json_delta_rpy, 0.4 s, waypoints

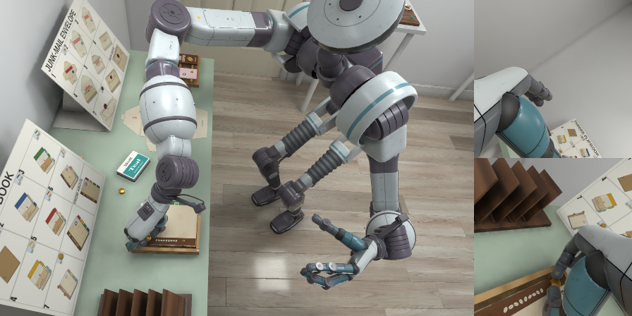R 835 142 829, 0 0 -100, 99 16 0, 4, tips 24 40 133, 27 73 136, 9 55 85. L 515 418 1033, 65 -76 8, -75 -65 -13, 119, tips 21 13 152, 30 -130 154, 6 -130 154. Base. Camera 928 509 1773, -41 -42 -81, -84 52 15

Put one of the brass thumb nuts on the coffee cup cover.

{"right": {"position": {"x": 0.0, "y": 0.0, "z": -0.3}, "grip": 0.09, "thumb": {"thumb_x": -0.1, "thumb_y": -4.4, "thumb_z": 0.2}, "index": {"index_x": -1.1, "index_y": 4.4, "index_z": 0.1}, "middle": {"middle_x": 0.0, "middle_y": 0.0, "middle_z": 0.1}}, "left": {"position": {"x": 0.2, "y": 0.0, "z": -0.2}}}
